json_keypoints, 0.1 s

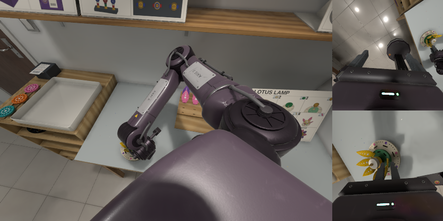R 360 -129 90, 41 -8 -91, -90 -21 -38, 16. L 428 279 422, 0 0 -100, 0 -100 0, 110. Base. Head -45 54. Camera 107 -51 716, 42 -42 -81, -71 -71 0
{"right": {"points": [311.4, -118.7, 199.2, 376.6, -124.9, 97.0, 344.2, -132.6, 83.2]}, "left": {"points": [428.1, 279.5, 541.6, 427.9, 214.4, 421.6, 427.9, 344.4, 421.6]}, "base": [0.0, 0.0, 0.000], "head": [-0.786, 0.934]}

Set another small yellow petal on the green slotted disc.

{"right": {"points": [300.9, -121.7, 220.2, 366.1, -128.0, 118.0, 333.7, -135.7, 104.2]}, "left": {"points": [428.0, 279.4, 541.7, 427.7, 214.4, 421.7, 427.7, 344.4, 421.7]}, "base": [-0.1, -0.2, 0.000], "head": [-0.785, 0.934]}
